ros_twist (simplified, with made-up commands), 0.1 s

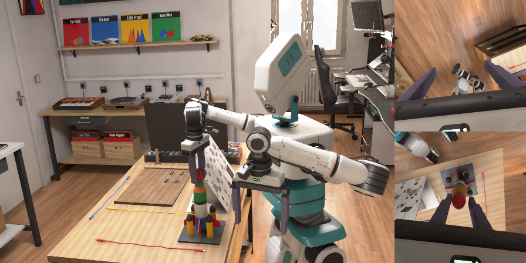R 421 -53 250, -1 0 -100, 78 63 -1, 45. L 365 393 283, 0 0 -100, 70 -71 0, 128. Base. Camera 780 1282 890, -25 -92 -31, -96 29 -7

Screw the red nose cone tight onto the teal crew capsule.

right_twist: {linear: {x: 0.006, y: -0.003, z: 0.001}, angular: {x: 0.02, y: 0.00, z: 1.99}}
right_gripper: {position: 0.045}
left_twist: {linear: {x: 0.000, y: 0.000, z: 0.000}, angular: {x: 0.00, y: 0.00, z: 0.00}}
left_gripper: {position: 0.128}
cmd_vel: {linear: {x: 0.000, y: 0.000}, angular: {z: 0.00}}
